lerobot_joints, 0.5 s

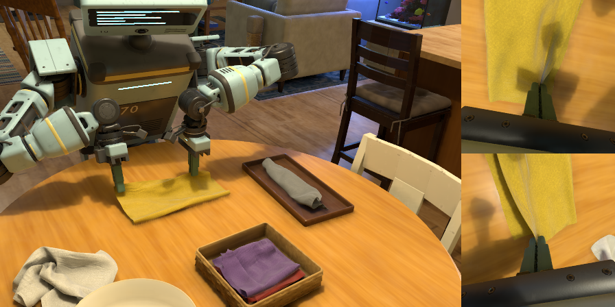R joints 95 44 -63 141 -122 108 172, 417 -171 50, 37 1 -93, 93 2 37, 2. L joints 140 21 -106 115 99 -74 2, 420 48 49, 0 0 -100, -100 -1 0, 2. Torso joints 293. Base. Camera 1450 -469 717, -75 47 -47, 51 86 5
{"right_j1.pos": 95.4, "right_j2.pos": 44.0, "right_j3.pos": -63.0, "right_j4.pos": 141.4, "right_j5.pos": -121.6, "right_j6.pos": 108.1, "right_j7.pos": 172.4, "right_grip.pos": 2, "left_j1.pos": 139.9, "left_j2.pos": 21.1, "left_j3.pos": -106.5, "left_j4.pos": 115.2, "left_j5.pos": 98.9, "left_j6.pos": -74.4, "left_j7.pos": 1.5, "left_grip.pos": 2, "t1.pos": 292.8, "forward.pos": 0.0, "left.pos": 0.0, "turn_left.pos": 0.0}

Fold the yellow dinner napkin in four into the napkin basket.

{"right_j1.pos": 94.0, "right_j2.pos": 43.7, "right_j3.pos": -62.7, "right_j4.pos": 142.5, "right_j5.pos": -123.4, "right_j6.pos": 108.9, "right_j7.pos": 172.6, "right_grip.pos": 2, "left_j1.pos": 139.8, "left_j2.pos": 21.1, "left_j3.pos": -106.7, "left_j4.pos": 115.7, "left_j5.pos": 98.6, "left_j6.pos": -74.2, "left_j7.pos": 2.2, "left_grip.pos": 3, "t1.pos": 292.3, "forward.pos": 0.0, "left.pos": -0.1, "turn_left.pos": 0.0}
